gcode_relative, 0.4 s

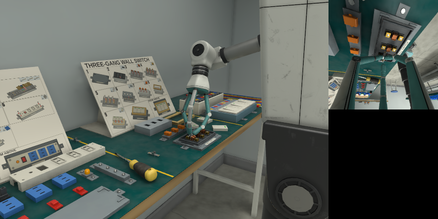R 399 -388 39, -12 42 -90, -96 19 22, 16, tips 0 -7 199, 5 6 198, -24 14 200. Base. Camera -28 354 359, 57 -77 -27, -80 -59 1

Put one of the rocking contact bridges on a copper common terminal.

G91 G1 X-0.2 Y0.4 Z8.8 A0.0 B0.0 C0.0 S1.1
